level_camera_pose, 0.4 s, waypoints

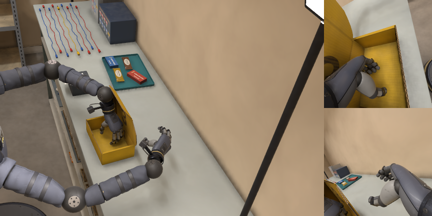R 77 1095 1135, -38 40 83, 78 -35 53, 62, tips 15 8 125, 21 85 125, 4 85 125, -12 85 122, -27 88 110. L -134 1234 1239, -28 96 10, -76 -28 59, 55, tips 15 -11 125, 21 -82 126, 4 -81 125, -12 -83 122, -28 -85 109. Base. Camera 1260, 7 64 77, 99 -10 0
R519774534462540583578465553062t500500500i500500500m500500500r500500500l500500500 L466808560472596510424472559055t500500500i500500500m500500500r500500500l500500500 B500500500

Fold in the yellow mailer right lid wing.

R516774533462540583578465553062t500499499 L466812560470595511426469559059i501499500m499492501 B500500499
